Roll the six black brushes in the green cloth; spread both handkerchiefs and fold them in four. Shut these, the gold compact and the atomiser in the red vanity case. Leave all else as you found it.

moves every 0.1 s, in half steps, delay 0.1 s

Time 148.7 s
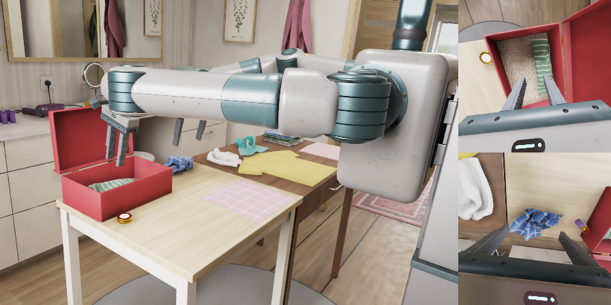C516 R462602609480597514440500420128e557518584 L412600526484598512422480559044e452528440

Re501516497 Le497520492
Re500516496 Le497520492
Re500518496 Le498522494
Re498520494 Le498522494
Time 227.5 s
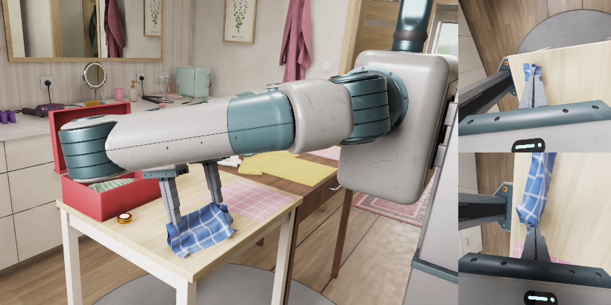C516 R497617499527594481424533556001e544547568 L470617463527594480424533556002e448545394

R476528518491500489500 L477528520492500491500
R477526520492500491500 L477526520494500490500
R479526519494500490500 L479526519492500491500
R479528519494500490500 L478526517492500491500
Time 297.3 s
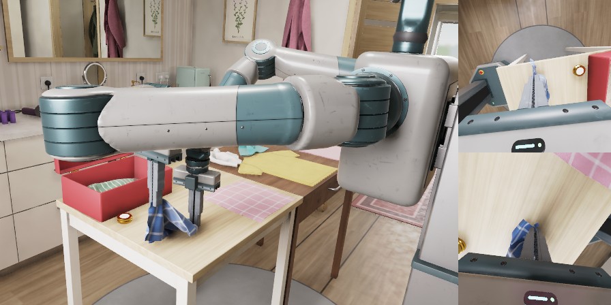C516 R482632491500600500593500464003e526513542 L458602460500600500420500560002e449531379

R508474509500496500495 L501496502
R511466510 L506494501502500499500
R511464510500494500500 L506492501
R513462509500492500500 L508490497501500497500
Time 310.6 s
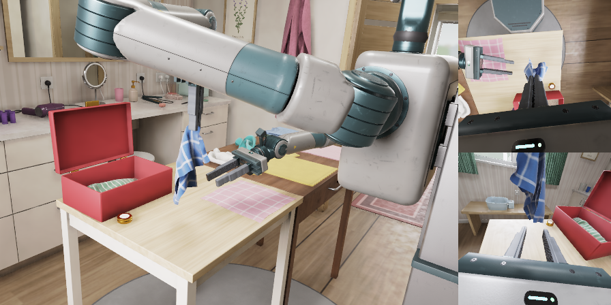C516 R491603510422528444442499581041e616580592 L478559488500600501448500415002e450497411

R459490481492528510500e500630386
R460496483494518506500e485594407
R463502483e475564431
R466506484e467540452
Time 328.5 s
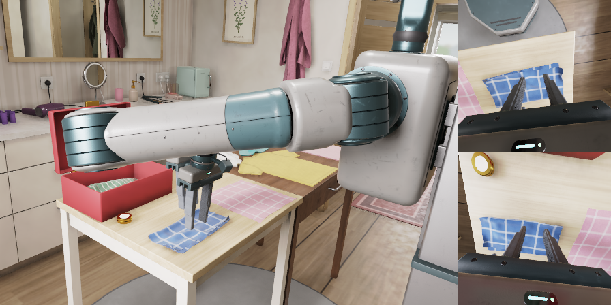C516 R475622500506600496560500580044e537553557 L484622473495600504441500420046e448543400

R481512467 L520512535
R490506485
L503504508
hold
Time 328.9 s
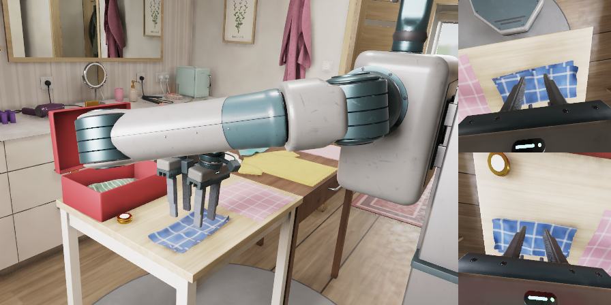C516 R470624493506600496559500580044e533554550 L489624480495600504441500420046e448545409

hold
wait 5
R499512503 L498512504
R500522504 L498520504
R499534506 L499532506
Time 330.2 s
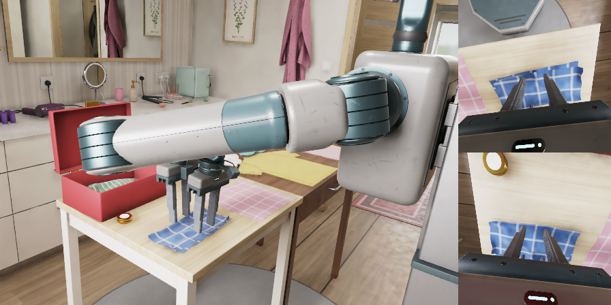C516 R470629493506600496559500580044e534557549 L489629481495600504440500420046e449549409

R499516503 L499518503
R499510503 L499512503
hold
hold
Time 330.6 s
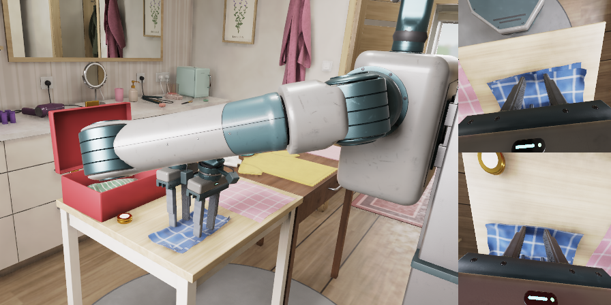C516 R470632493506600496559500580044e534558549 L489632481495600504440500420046e449551409

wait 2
R501506502 L499504503
R501508502 L499508503
R501512502 L499510503
R498512501 L499510503
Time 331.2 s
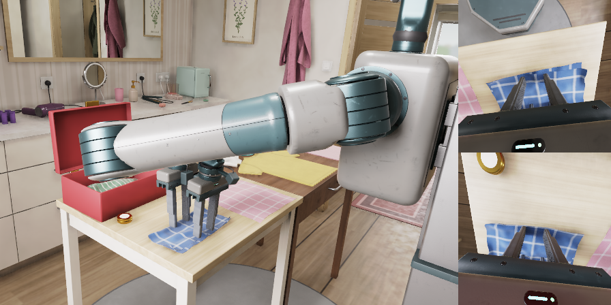C516 R470632494506600496559500580044e534559549 L488633481495600504440500420046e449551409

R500514500 L499510503
R499514503500500500497 L499510503500500500495
R499512503
hold
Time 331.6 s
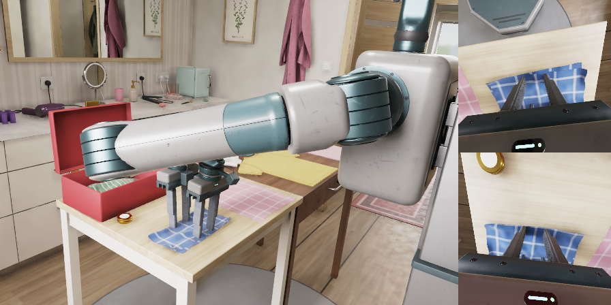C516 R470632493505600496560500580042e534559548 L488633481494600504440500420044e449551409

R499510503 L498508501
R499510503500500500495 L498508501500500500496
hold
R501510502500500500496 L499508503500500500495
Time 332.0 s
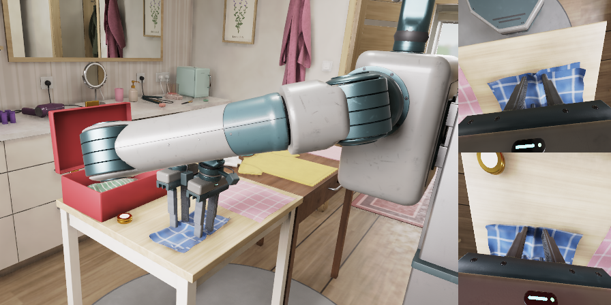C516 R470632493505600496559500580037e534559548 L488633481494600504440500420038e449551409

hold
R502508503499500498495 L499508503500500500496
hold
R499510503499500498496 L499508503500500500495
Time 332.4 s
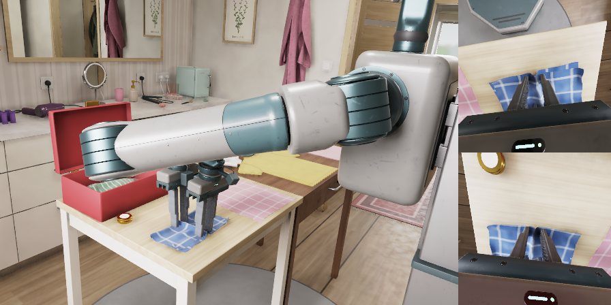C516 R470632493505600497559500580029e534559548 L488633481494600504440500420029e449551409

hold
R499510503500500500496 L501508502500500500496
hold
R502510503500500500495 L501508502500500500496
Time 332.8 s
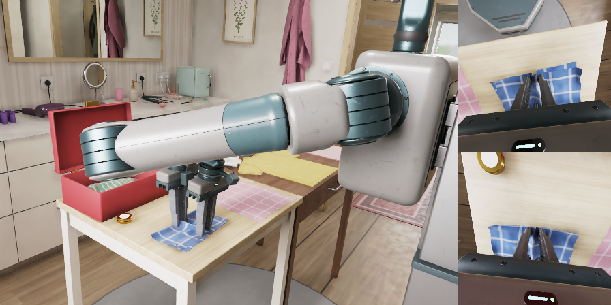C516 R470632493505600496559500580022e534559548 L488633481494600504440500420021e449551409

hold
R499510503499500498495 L500510500500500500495
R499510503
R499510503500500500493 L498508501500500500493
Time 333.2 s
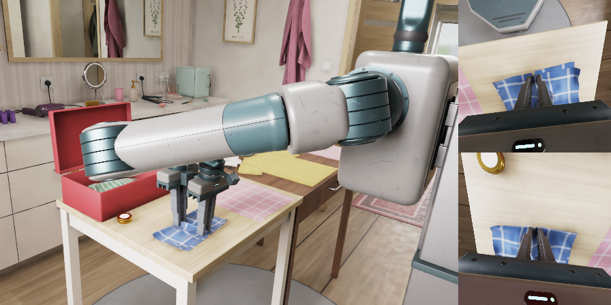C516 R470632493505600496559500580013e534559548 L488633481494600504440500420013e449551409

R499510503500500500493 L498508501499500498493
L499508503499500498495
L501510502499500498495
L501508502500500500495
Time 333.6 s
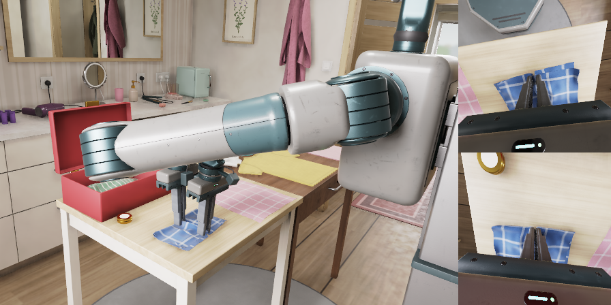C516 R470632493505600497559500580004e534559548 L488633481494600504440500420010e449551409

hold
hold
L498510501
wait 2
L501508502
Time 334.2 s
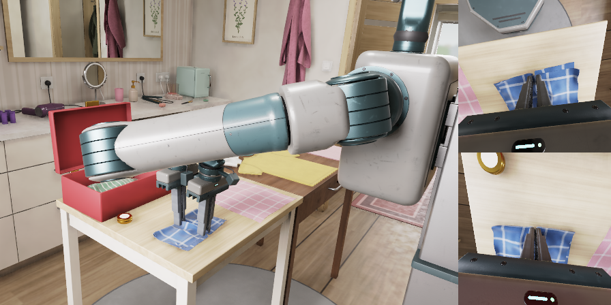C516 R470632493505600497559500580004e534559548 L488633481494600505440500420010e449551409

hold
hold
L500510500
hold
hold
hold
L501508502
hold
L499510503
hold
hold
L500508500
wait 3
L499510503
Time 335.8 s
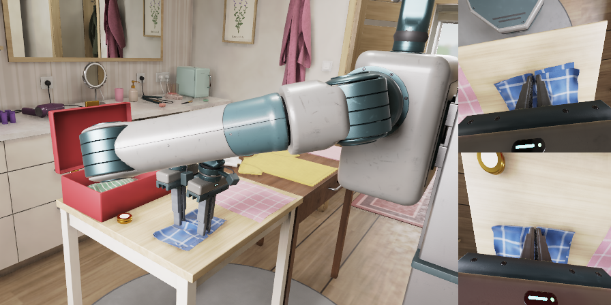C516 R470632493506600497559500580004e534559548 L488633481494600505440500420010e449551409

hold
hold
hold
L500508500
hold
R501512502
R501510502
L499510503
hold
hold
hold
L500508500
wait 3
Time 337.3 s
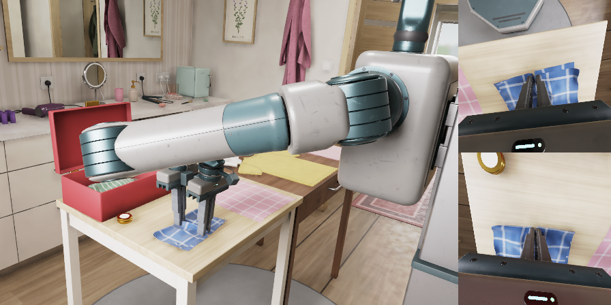C516 R470632493505600497559500580004e534559548 L488633481494600505440500420010e449551409

L499510503
hold
hold
L500508500
hold
hold
hold
L499510503
hold
hold
hold
L500508500
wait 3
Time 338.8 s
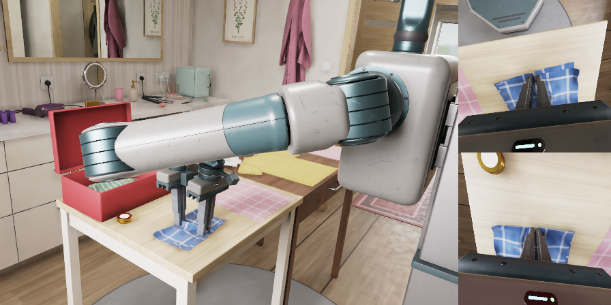C516 R470632493505600497559500580004e534559548 L488633481494600505440500420010e449551409

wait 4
R499506503 L501504502
R500500504 L501500502
R500496504497500499500 L501494502497500499500
R500488504 L501488502
R501480502 L499480503
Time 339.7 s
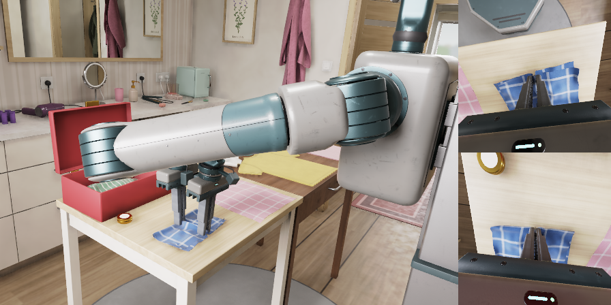C516 R470632494506600496559500580003e534558548 L488632481494600504440500420010e449551409

R501472502 L499472503
R501468502500500500495 L498468501
R499466503 L500466500
R499466503 L499466503
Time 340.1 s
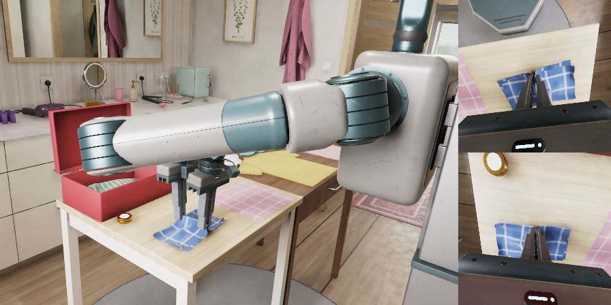C516 R470627493505600496559500580002e534556550 L488627481494600504440500420010e449549409

R499468503 L499468503
R499478503 L501480502
hold
hold
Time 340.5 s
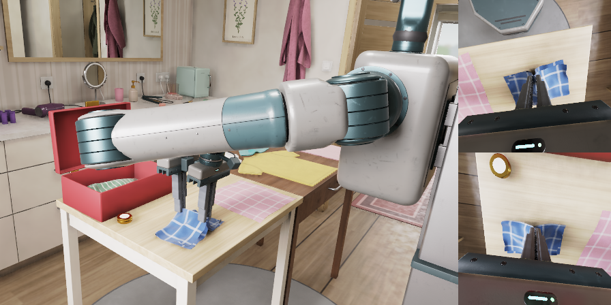C516 R470622494505600496559500580002e533553550 L488622481494600504440500420010e448546409

L499502503
hold
L499502503
hold
hold
R500504504
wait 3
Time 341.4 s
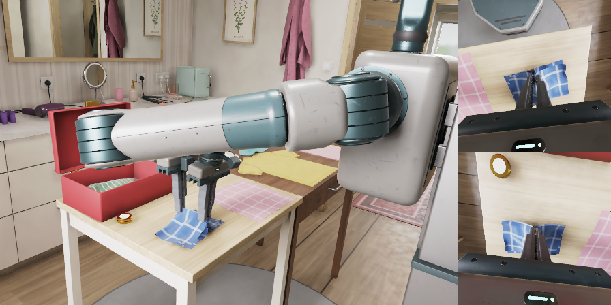C516 R470622494506600496559500580002e533553551 L488622481495600504440500420010e448545409

hold
R499510503 L499510503500498500500
R499518503 L500518504
R499524503 L500524504
R499524503 L500524504
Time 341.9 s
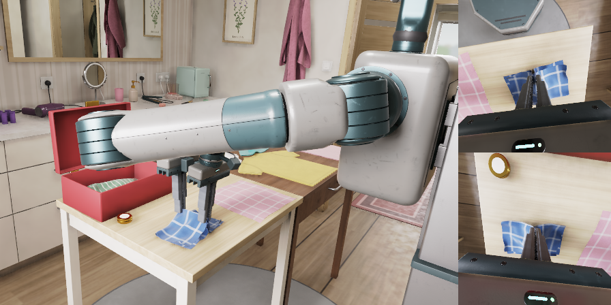C516 R470623494506600496559500580002e533553550 L488623481494600504441500419010e448546409

hold
hold
R500504500
L501504502
hold
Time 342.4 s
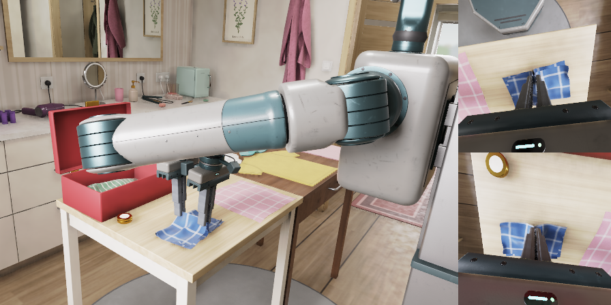C516 R470625494506600496559500580002e534555550 L488625481494600504441500419010e449548410

hold
L499502503500500500514
hold
hold
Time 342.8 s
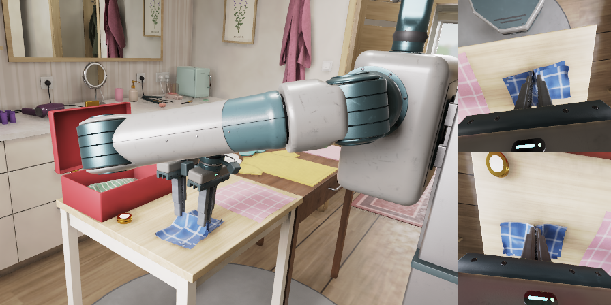C516 R470625494506600496559500580002e534555550 L488625481494600504441500419024e449548410

hold
R499504503 L499506503
R499508503 L499512503
R499512503499500498500 L498518504501500502500
R501514502 L496520505
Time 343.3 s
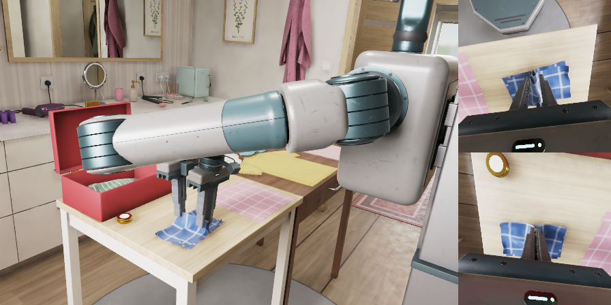C516 R470626494506600496559500580002e534555550 L488626481494600504441500419024e449548409

R501514502 L497522507503502501500
R501514502499500498500 L497522507503502501500
R499512503 L498520504
R499510503 L498514504501500502500
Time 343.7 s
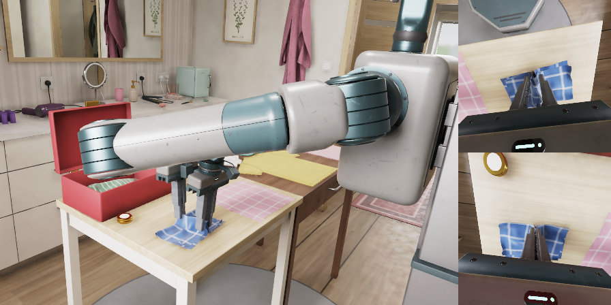C516 R470627494507600495559500581002e534556549 L488629482494600505440501420024e449550409

hold
hold
hold
L501502502500500500496
L503504501
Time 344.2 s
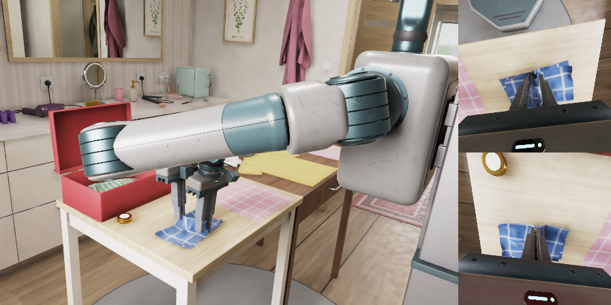C516 R470628494507600495559500581002e534556549 L488630482493600506441501420024e449551409

L504504500
L503504498500500500496
L505502497
L505502497500500500496e497488488
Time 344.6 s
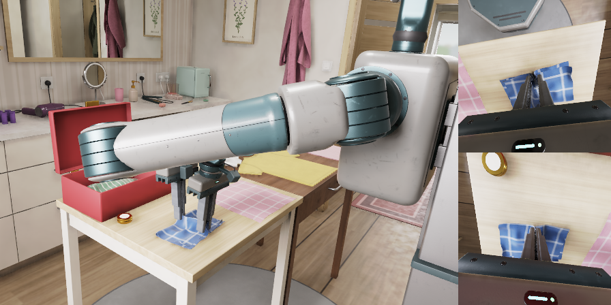C516 R470628494507600495559500581002e534556549 L488630482493600506440501420016e449551409

L506504498
L506504498500500500497
hold
hold
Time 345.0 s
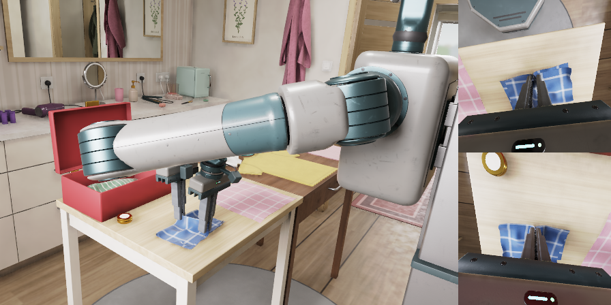C516 R470628494507600495559500581002e534556549 L489630481493600506441501420011e449551409

hold
L499502503497500499497
hold
hold
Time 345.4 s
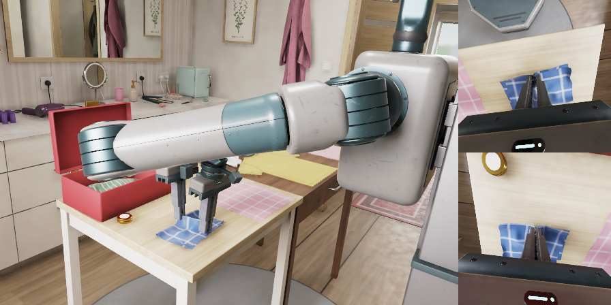C516 R470628494507600495559500581002e534556549 L489631481493600506441500420010e449551409

L501502502500500500500
hold
L503504501
L504504500
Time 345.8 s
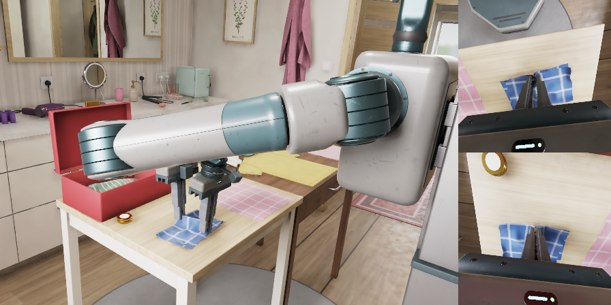C516 R470628494507600495559500581002e534556549 L489630481493600506441500420010e449550409

L506504498
hold
L503504498
L503504498
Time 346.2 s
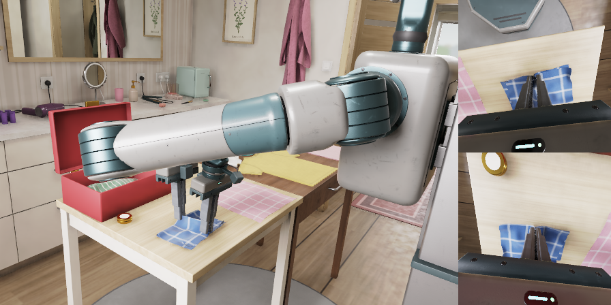C516 R470628494507600495559500581002e534556549 L490631480493600506441500420010e449551409

hold
R499502503 L503502501
hold
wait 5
L503502501
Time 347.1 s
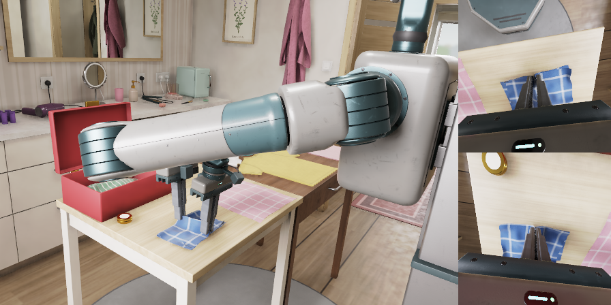C516 R470628493507600495559500581002e534556549 L491631480493600506441500420010e449551409

L504502500
L506502498
L506504498
L506504498
L506504498
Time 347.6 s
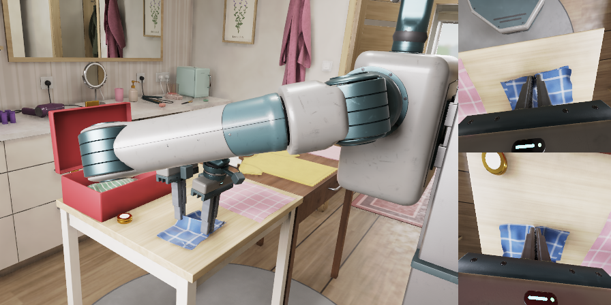C516 R470628493507600495559500581002e534556549 L491631479493600506441500420010e449551409

hold
L504502500
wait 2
L499502503
L494500506500500500505
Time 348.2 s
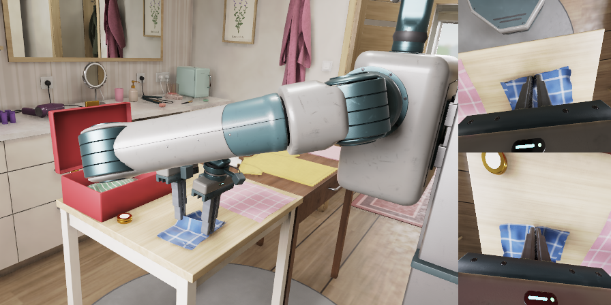C516 R470628493508600495559500581002e534556549 L491631479493600506441500419010e449551409

L491500508
L488500510
L485498514
L485498514
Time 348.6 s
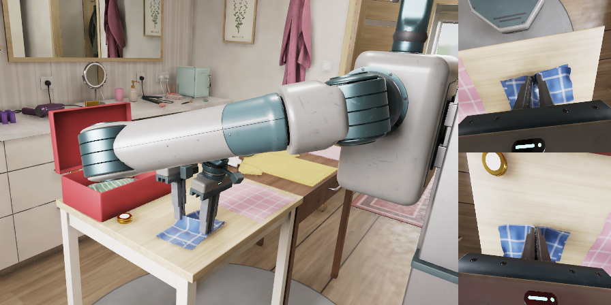C516 R470628494507600495559500581002e534556549 L490631480493600506441501420015e449551409

L489498512
hold
hold
hold
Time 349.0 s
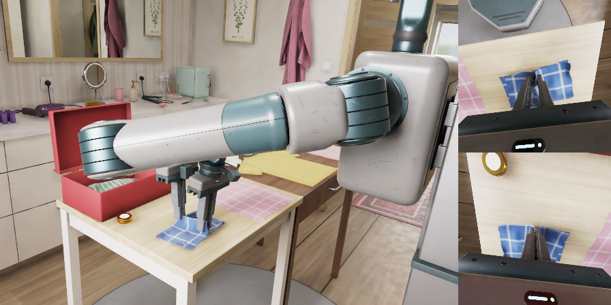C516 R470628494507600495559500581002e534556549 L488630482493600506441500419015e449550409

L499502503500500500497
hold
L499502503499500498497
hold
hold
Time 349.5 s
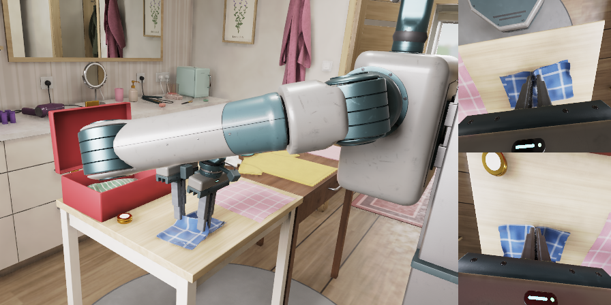C516 R470628494507600495559500581002e534556549 L488630482493600506441501420011e449550409

hold
hold
L502504499500500500496
L503504498500500500509
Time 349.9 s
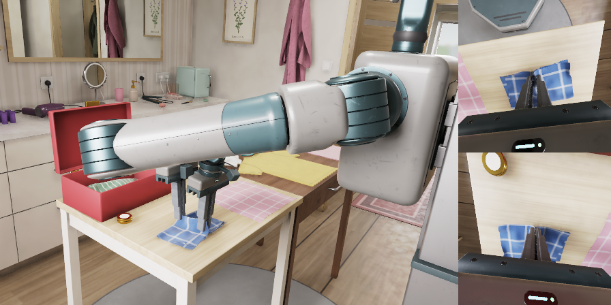C516 R470628494507600495559500581002e534556549 L488630482494600506441501419010e449550409

L505504497500500500497
L506504498
L506504498
L508504497
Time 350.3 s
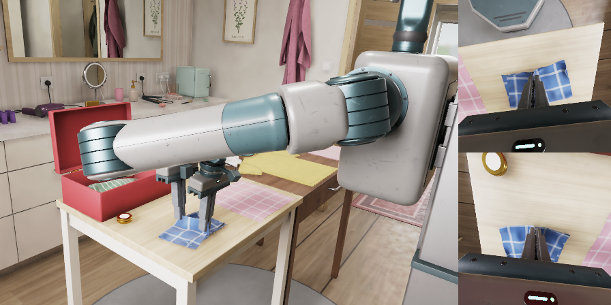C516 R470628494507600495559500581002e534556549 L489630481493600506441501419004e449550409

L508504497
L508504497
L506506498
L506506498
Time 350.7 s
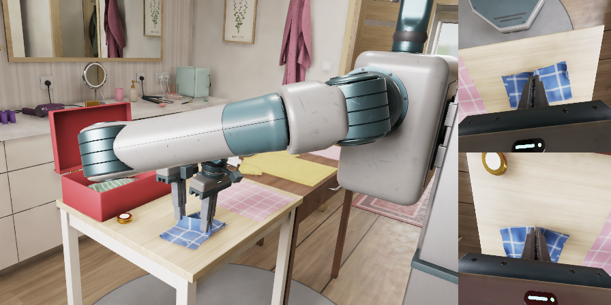C516 R470628494507600495559500581002e534556549 L490630480493600506441501419004e449551408

L507506496
L507504496
hold
hold
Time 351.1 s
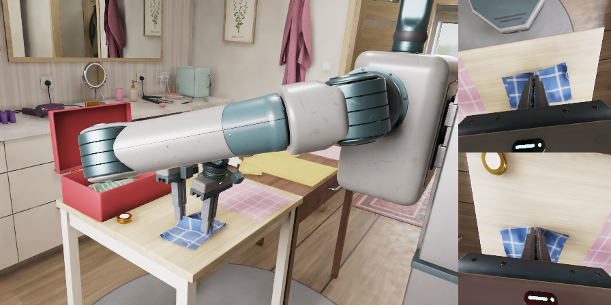C516 R470628493507600495559500581002e534556549 L491630480493600506441501419004e449551408

hold
R496500505 L499500503
R496494505 L498494504497500499500
R496486505 L496486505
R496480505 L496480505
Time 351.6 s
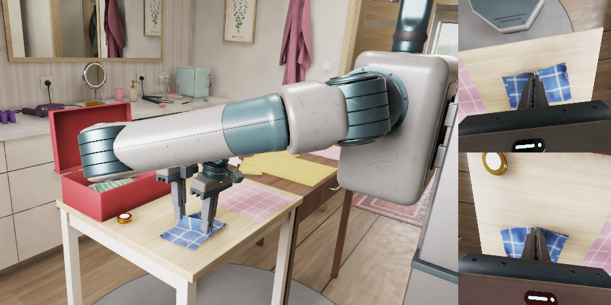C516 R470627494507600495559500581002e534556549 L490630480493600506441500419004e449551408

R497474507 L497474502498502501500
R499470506 L498472501
R500468504 L498470501
R499468503 L498468501
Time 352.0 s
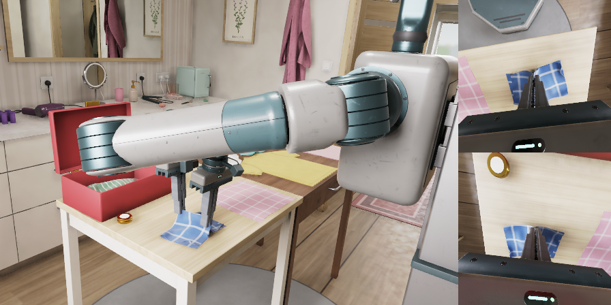C516 R470623494507600495559500581002e533554550 L490625480493600505440500420004e449549409

R499470503 L498468501e494468490
R499470503 L499470503e494468490
R499480503 L501480502499500498495
hold
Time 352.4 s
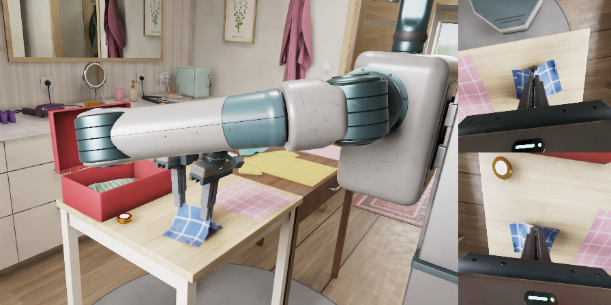C516 R470617494507600495559500581002e533551551 L490619480493600505440500420004e448545409

hold
R499502503
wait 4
R499494503500502500500 L499494503
R500484504500504500500 L497484502500502500500
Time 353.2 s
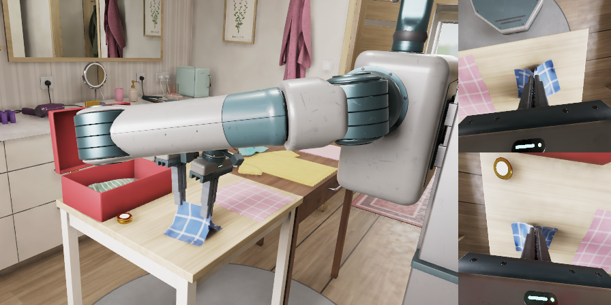C516 R470616494507600495559500581002e533550551 L490619480493600505440500420003e448543409

R500470504500508500500 L494470502500506500500
R500460504498510501500 L493460500501510502500
R500452504498512501500 L492452498500512500500
R502450503500512500500 L493450497498512501500
